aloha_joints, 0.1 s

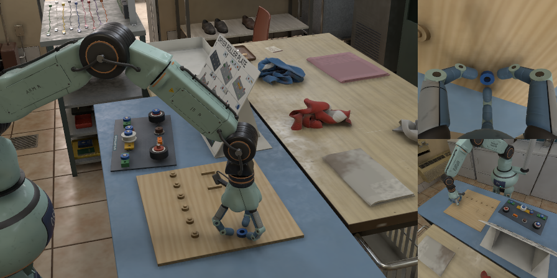R joints 22 54 76 2 46 -18, 562 -224 874, 0 1 -100, 100 -9 0, 38, tips 0 -27 133, 24 13 132, -23 14 132. Torso joints 321. Base. Camera 260 -1212 1685, 20 86 -47, 97 -25 -4
[0.377, 0.942, 1.333, 0.043, 0.808, -0.312, 0.27, 0.000, -0.027, 0.133, 0.024, 0.013, 0.132, -0.023, 0.014, 0.132, 0.321, 0.000, 0.000, 0.000]

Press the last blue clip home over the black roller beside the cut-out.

[0.377, 0.943, 1.334, 0.043, 0.805, -0.312, 0.27, 0.000, -0.027, 0.133, 0.024, 0.013, 0.132, -0.024, 0.014, 0.132, 0.321, 0.000, 0.000, 0.000]
